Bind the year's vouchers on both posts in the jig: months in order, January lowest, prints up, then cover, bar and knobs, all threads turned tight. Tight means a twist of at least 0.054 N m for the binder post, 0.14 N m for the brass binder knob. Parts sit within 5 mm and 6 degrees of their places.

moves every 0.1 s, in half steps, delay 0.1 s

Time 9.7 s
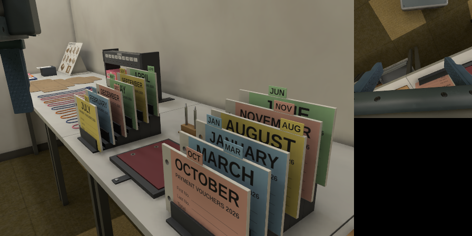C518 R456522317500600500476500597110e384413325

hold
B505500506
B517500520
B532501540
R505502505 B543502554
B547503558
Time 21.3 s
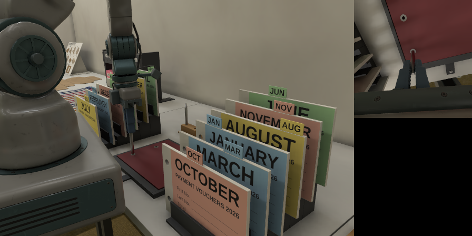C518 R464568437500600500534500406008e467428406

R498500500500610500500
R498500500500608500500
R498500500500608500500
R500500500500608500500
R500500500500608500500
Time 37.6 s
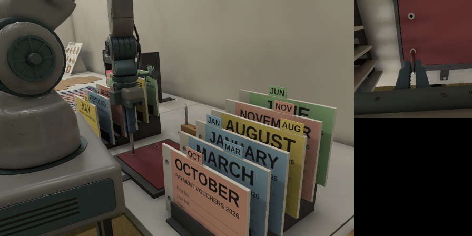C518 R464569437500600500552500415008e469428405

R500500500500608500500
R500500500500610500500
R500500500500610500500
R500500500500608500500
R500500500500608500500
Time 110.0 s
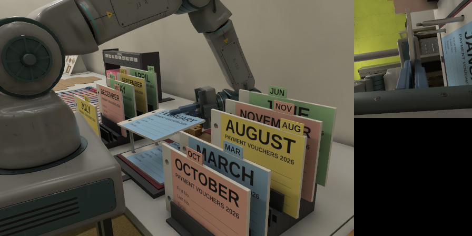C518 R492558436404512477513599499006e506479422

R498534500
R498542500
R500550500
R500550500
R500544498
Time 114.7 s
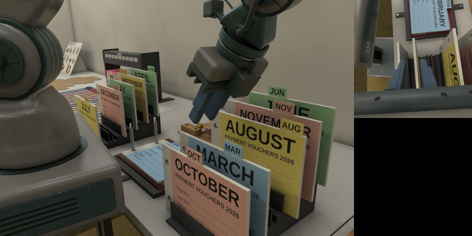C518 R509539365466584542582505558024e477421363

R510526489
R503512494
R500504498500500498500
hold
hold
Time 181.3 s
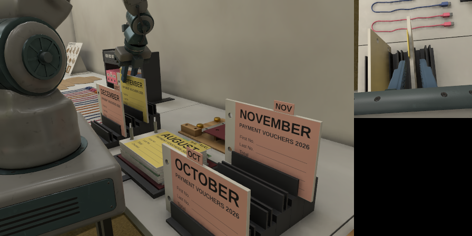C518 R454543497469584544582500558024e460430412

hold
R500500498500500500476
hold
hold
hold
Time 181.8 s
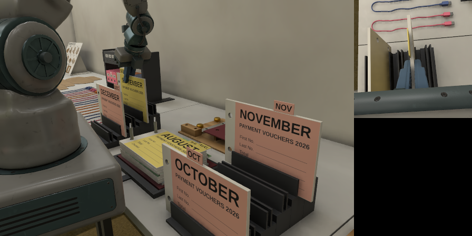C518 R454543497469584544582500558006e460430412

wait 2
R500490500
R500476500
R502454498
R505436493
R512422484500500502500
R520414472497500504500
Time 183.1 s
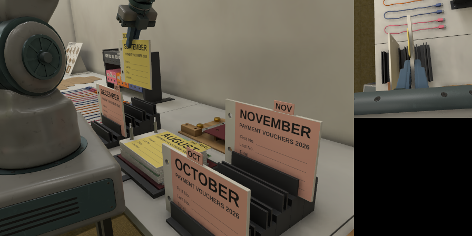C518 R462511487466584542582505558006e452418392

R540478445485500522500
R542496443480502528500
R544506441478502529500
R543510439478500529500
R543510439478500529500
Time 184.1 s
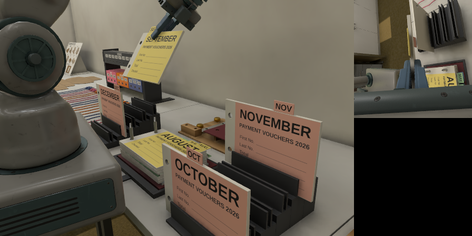C518 R485508455428568514567561543006e469424396

R517558464478502529500
R512570469478502529500
R510576471478500529500
R510578471478500529500
R508576471478502529500
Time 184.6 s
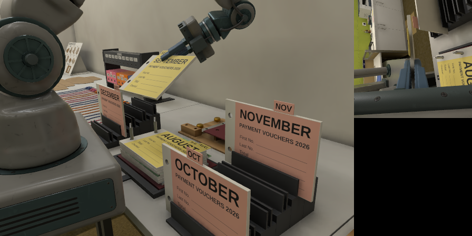C518 R489524445412548502547584527006e485438407

R508576471478502527500
R510576473478500527500
R509572479480500526500
R506566485483502522500
R501558490486502516500
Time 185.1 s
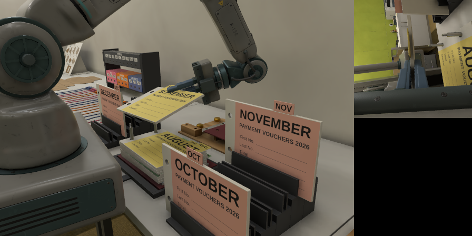C518 R492544438403523496523597508006e501461415

R499548496490500513500
R500534498493500509500
R500520498495500505500e514526498
R500510500e511510491
Re505502495
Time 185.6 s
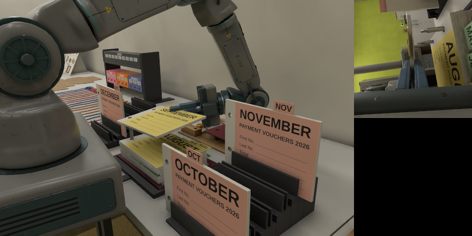C518 R492556437401512495512599499006e508475418

hold
hold
R500500498
R498506498498500500500
R498514498496500499500
R498520500
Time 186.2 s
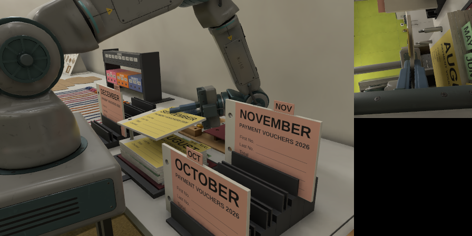C518 R492557437401513495513599499006e508476417

R500526500500500500500
R500534500504500501500
R500536500506500501500
R500536498506500501500
R500526498
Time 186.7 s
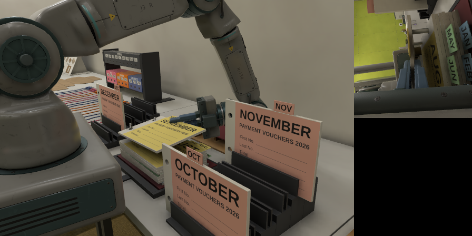C518 R492565437401513495512599500006e510482418

R500514500502500500511
R500506500
hold
hold
hold
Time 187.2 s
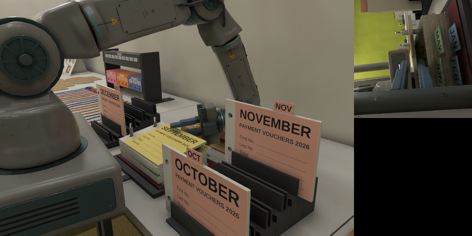C518 R492569437401512495512599502017e511486418

hold
R508498501
R518498500
R536498501
R550492503500502498504e517512480
R550472505505502491500e511482477
R538452503512500484504e499448480
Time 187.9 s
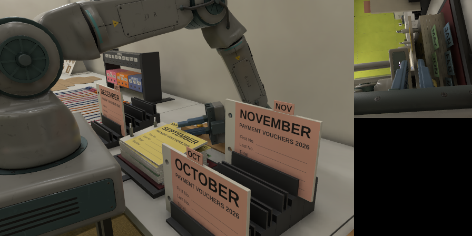C518 R499568437401513495513599502020e513488416

R517440496519498476500
R496440485522498471500
R482446469522498469500
R471454458522498469500
R468460455522500469500
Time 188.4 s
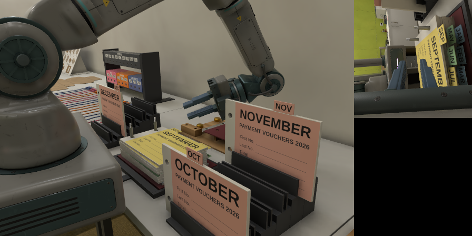C518 R502554434406535499535592519024e508465410

R468460455522500469500
R468460453522498471500
R470460454522498471500
R472462452522498471500
R475464446522498471500
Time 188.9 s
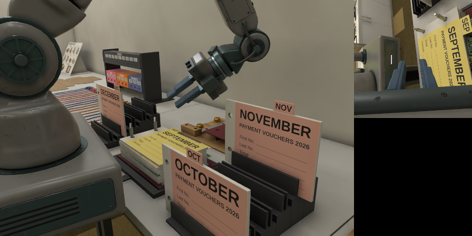C518 R494543422420560509558572538024e492437396

R487474430520498472500
R501484415520500474500
R511492403517500476500
R514496395517498476500
R517496393517498476500
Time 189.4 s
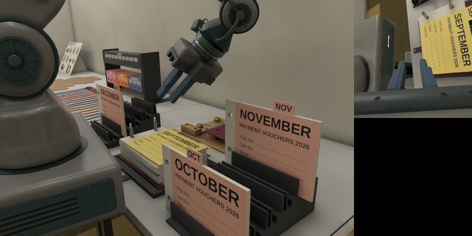C518 R492537401438575522573546550024e477422378

R519496394515498478500
R519496394515498478500
R517498393517498478500
R517508403515500478500
R520520416513500480500
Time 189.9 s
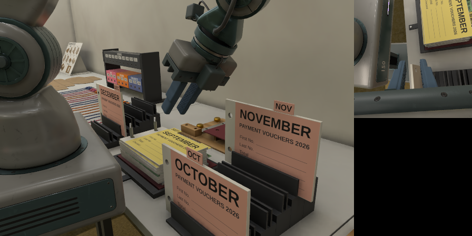C518 R496536373455582535580521556024e471418365

R523538438513498482500
R524550459510498485500
R517544476505500491500
R510530489503500494500
R505514497503500496500
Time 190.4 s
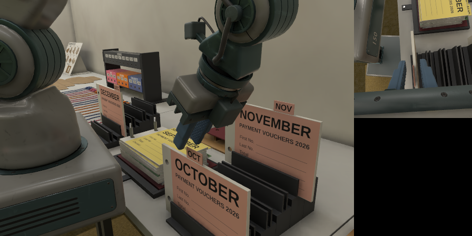C518 R502546357467584543582502558024e480423357

hold
R500500500
hold
hold
R500504500
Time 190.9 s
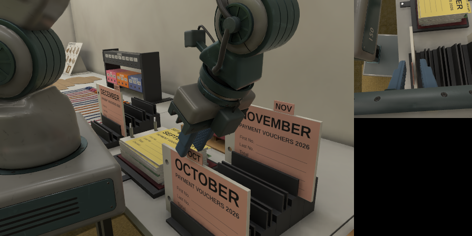C518 R502547357468584544582500558024e482424356

R500510500
R500520500
R500528500
R500532500
R500532500
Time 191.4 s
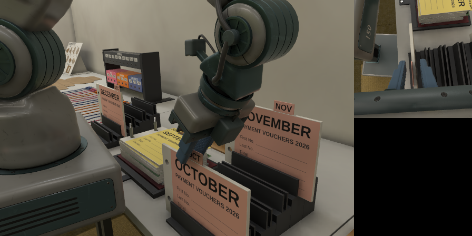C518 R502551357468584544582500558024e486426356

R500524500
R500514500
R500506500
R500502500498500500500
hold
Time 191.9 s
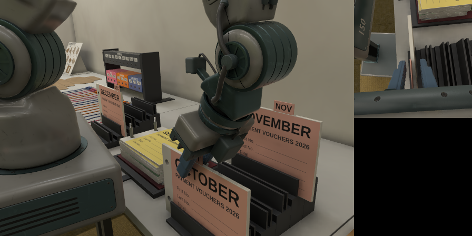C518 R502557357468584544582500558024e491429355

R500498500500500500476
hold
R500500500
hold
hold
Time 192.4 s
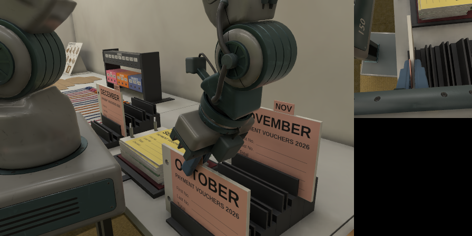C518 R502557357468584544582500558006e490429355

hold
R500490500
R500478500
R498456502
R495436507
R488422516498500502500
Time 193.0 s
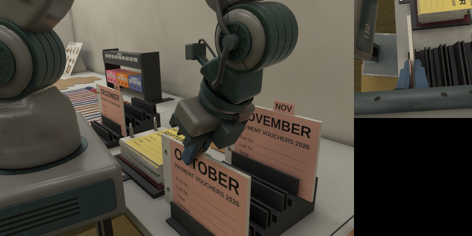C518 R502550357468584544582501558006e486426356

R480416528
R474412539497500504500
R470410544497500506500
R469416548497500508500
R473426553495500509500
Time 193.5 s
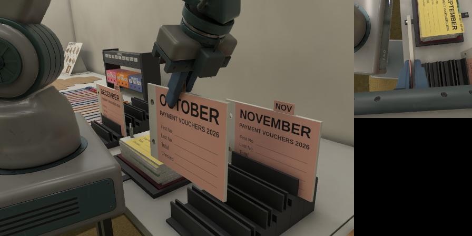C518 R496527367466584541582505557006e460415360

R479448562490500515500
R484472571485500520500
R489492579482502526500
R491502582480502530500
R491504583478502529500
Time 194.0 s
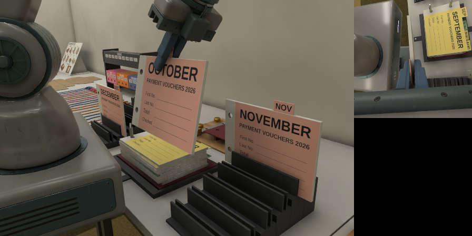C518 R491518385451582530579527555006e451413363

R491504583478502529500
R491504583480502528500
R493504584480502528500
R493506580478502529500
R494514574478502529500
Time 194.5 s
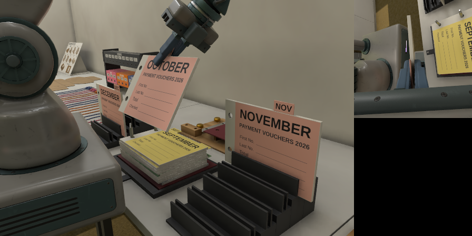C518 R488519408431570515568558545006e467418374

R500528563478502529500
R505542551478502529500
R508550545478502529500
R510554542478502529500
R510554542478502529500
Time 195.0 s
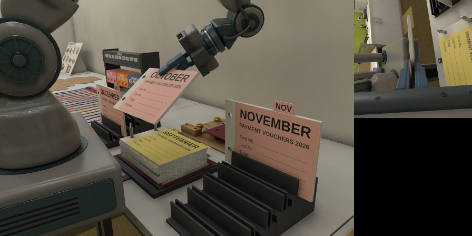C518 R489529423414550502549582529006e487431391

R510554542478502529500
R510554542478502529500
R511554540480502528500
R508554533482502526500
R505554525483502522500
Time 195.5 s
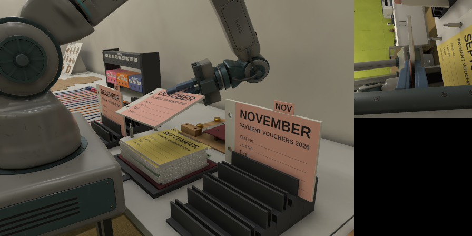C518 R492544434403525496525596510006e504456406

R502550512486502516500
R501546504490500513500
R500534500495500507500
R500522500497500504500
R500508500498500502500
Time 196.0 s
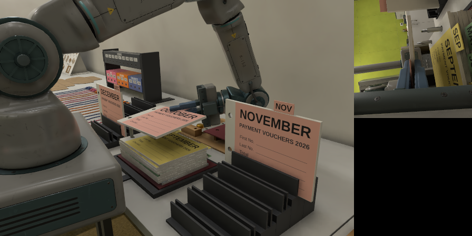C518 R492556437401513494513599500006e511474413

hold
hold
R498502500
R500506500498502500500
R500512500
R500518500
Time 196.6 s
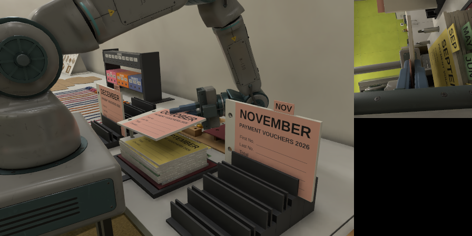C518 R492557437401512495513599499006e511476413

R500524500
R500530500502500500500
R500532498506500501500
R500530498506500501500
R500522500
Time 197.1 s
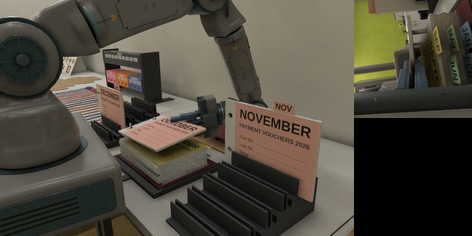C518 R492564437401513495513599500006e513482414

R500512500502500500510
R500504500
hold
hold
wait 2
R506500499
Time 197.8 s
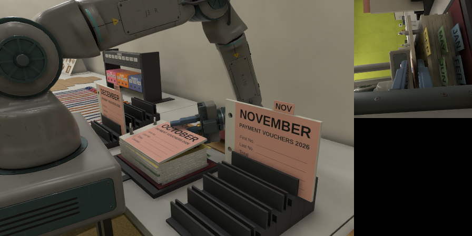C518 R492567437401512495512599502016e514485414

R518500500
R534498501
R548492503502498498504
R548476503507498493500
R540458503510500485505
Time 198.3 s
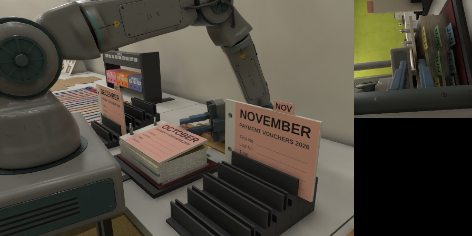C518 R500566437401514495513599504020e515487413

R524440501515500478500
R512430498520500472500
R505430491522500471500
R502434482522498471500
R503436478522498471500
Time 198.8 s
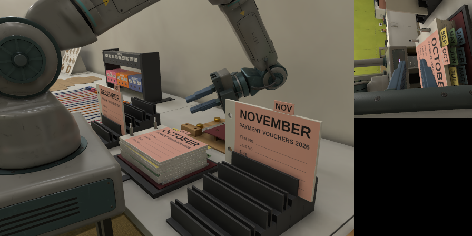C518 R505550436407536499535591520024e510466408

R503438478522500471500
R501438480522500471500
R501438480522498471500
R503438478520498470500
R507440475520498470500
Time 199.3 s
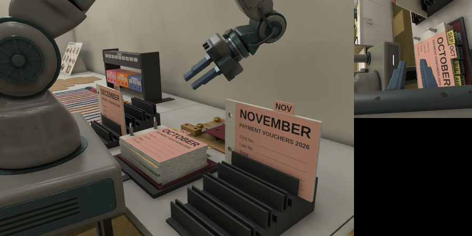C518 R506533431420560509558572538024e497441396

R517452462522500473500
R528466445522500473500
R542480427520498474500
R550490416518498474500
R555498411518500474500
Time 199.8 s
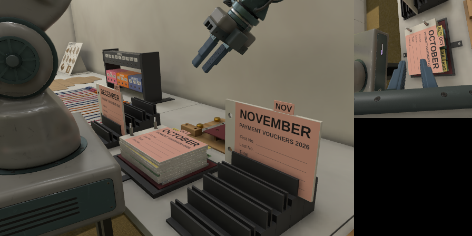C518 R513523416438576522573546551024e484427382

R557498409518500474500
R557496409517500476500
R554498413517498476500
R549508420517498476500
R544522431515500478500
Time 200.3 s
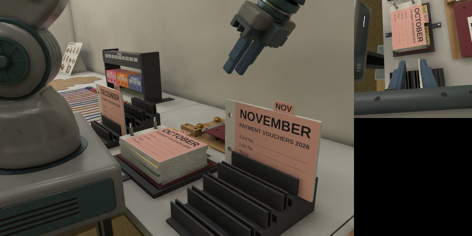C518 R528523392457583535580518557024e482424370

R535540448513500482500
R527550465510500485500
R519542480507500491500
R512526489505500495500
R505514495
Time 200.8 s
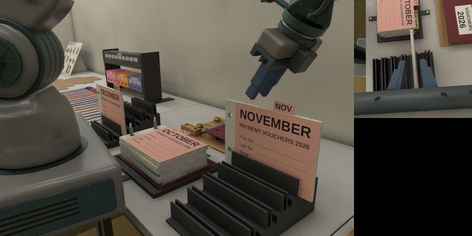C518 R536533382468584544582501558024e488427364

hold
hold
hold
R500504500
R500510500
R500520502
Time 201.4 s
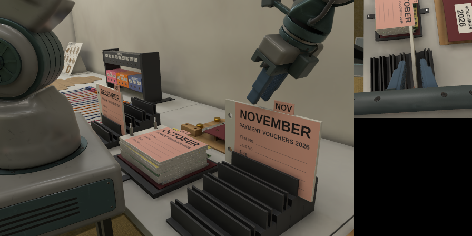C518 R536534381468584544582501558024e489427364

R500528502
R500532500
R500530500
R500522500
R500514500498498498500e505504493
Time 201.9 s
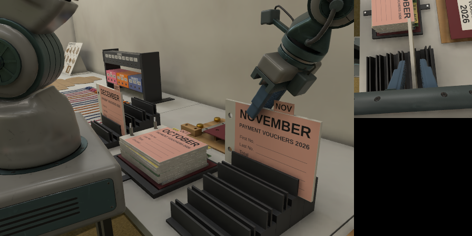C518 R536542381468584544582501558024e493430364

hold
R500500500500500500500
R500500500
R500500500500500500476
hold
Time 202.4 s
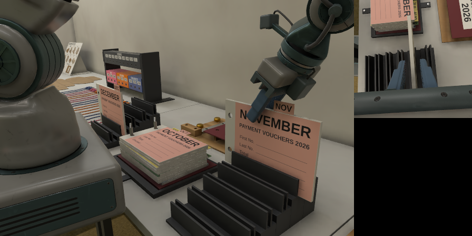C518 R536543381468584544581500558019e494431363

hold
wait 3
R500490500
R500476500
R498456502
R495438505
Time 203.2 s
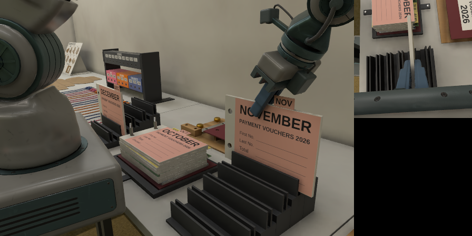C518 R536540381468584544581500558006e492430363

R488422516498500502500
R480416528497500504500
R474412539497500504500
R472410545497500506500
R467414548497500508500
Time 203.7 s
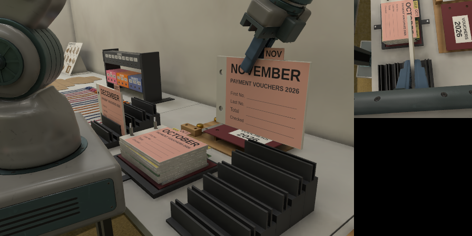C518 R532518388467585542581503558006e479422365

R467426550495500509500
R465452552490500515500
R462478555485500520500
R462496559480502526500
R459506561478502529500
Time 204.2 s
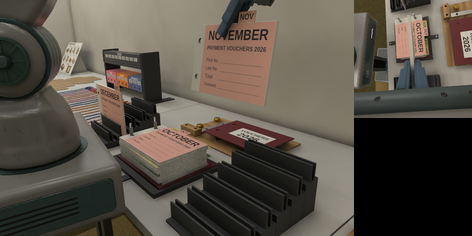C518 R522504402456583534580520556006e469418369

R457510561478502529500
R457510561478502529500
R457508561478500529500
R460508559478500529500
R460514555478502529500
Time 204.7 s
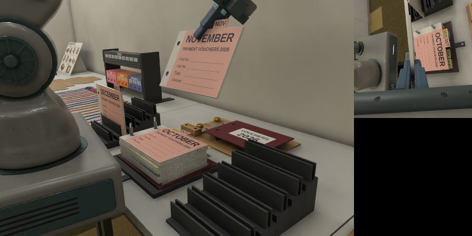C518 R510507419434573517571553547006e477422378

R461524551480502530500
R466542540480502530500
R472558528478502529500
R475570521478502529500
R475574519478502529500
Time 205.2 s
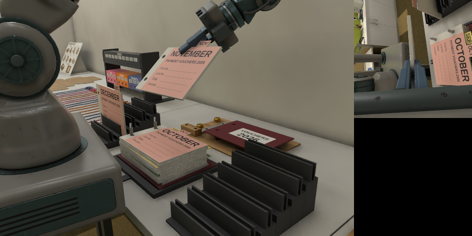C518 R501518430416555505553578532006e488432390

R477576517478502529500
R477576517478502527500
R477576519478502527500
R477576517478502529500
R482572514480500526500
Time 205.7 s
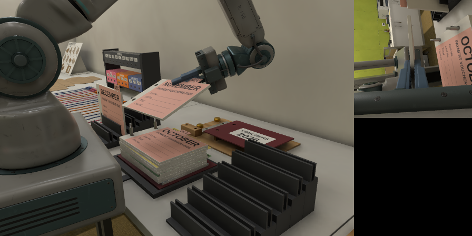C518 R495538435405530497530595513006e503451403

R486566510483502522500
R491558507488502516500
R496550501490500513500
R500534500493500507500
R500520500495500503500
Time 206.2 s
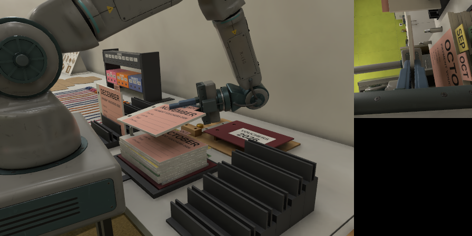C518 R492555437401513495513599500006e511472411

R500508500498500502500
hold
hold
hold
R500502498
R500506498
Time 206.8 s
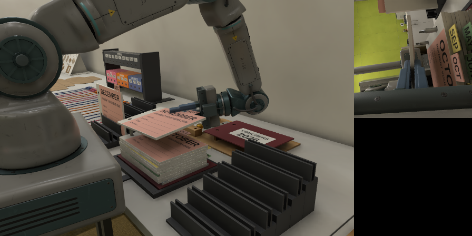C518 R492556437401512495512599499006e512475412

R500510498
R500516498498500500500
R500522498500500500500
R500526500502500500500
R500526500504500503500
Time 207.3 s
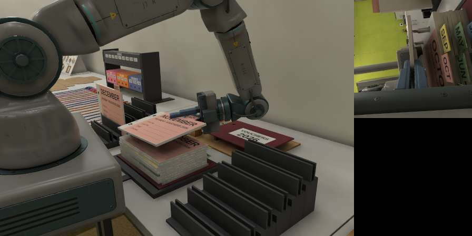C518 R492561437401513495513599499006e513478413

R500524500506500503500
R500518498
R500510500502500500511
R498504500
hold
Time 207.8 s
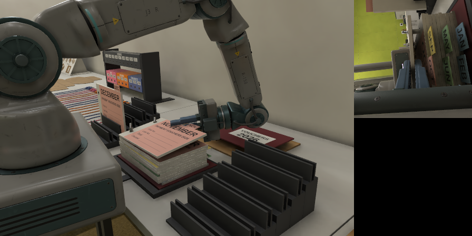C518 R492566437401512495512599503017e514484413

hold
R500500500
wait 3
R508498501
R518496500502500498503
R526482502505500493500
R528464504508500487506
